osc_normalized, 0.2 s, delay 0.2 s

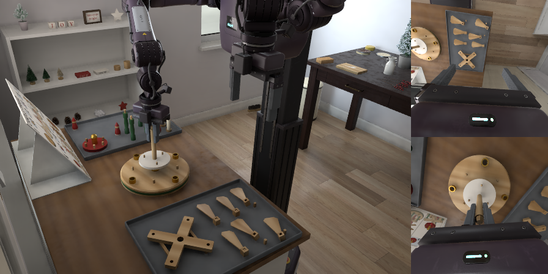R 455 -21 156, -1 0 -100, -50 87 0, 15. L 414 399 433, 0 0 -100, 0 100 0, 110. Base. Camera 884 911 747, -49 -71 -50, -83 56 2

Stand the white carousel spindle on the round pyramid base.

[-0.003, -0.003, -0.032, 0.000, 0.000, 0.000, 1.00, 0.000, 0.000, 0.000, 0.000, 0.000, 0.000, -1.00, 0.000, 0.000, 0.000]
